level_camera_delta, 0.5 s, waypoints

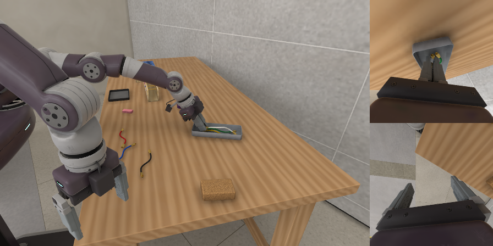R -165 352 286, 0 100 0, 58 0 81, 94. L 71 447 771, 50 86 4, 41 -28 87, 8. Camera 480, 0 49 87, 100 1 0

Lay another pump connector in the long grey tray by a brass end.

L499506500500500501515
